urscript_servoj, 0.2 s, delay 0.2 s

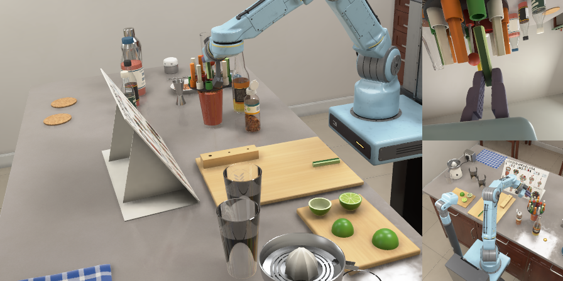R joints -33 36 -28 87 -72 83 87, 622 -16 253, 14 -86 -49, 98 18 -3, 11. Torso joints 575. Base. Camera 930 1490 714, -18 -89 -43, -97 23 -8
servoj([-0.5833, 0.6319, -0.4906, 1.5160, -1.2597, 1.4465, 1.5108])
rq_move(215)
set_torso([0.575])
set_base([0.000, 0.000, 0.0000])

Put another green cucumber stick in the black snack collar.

servoj([-0.5903, 0.6553, -0.5141, 1.5309, -1.2854, 1.4457, 1.5792])
rq_move(229)
set_base([0.000, 0.000, 0.0001])
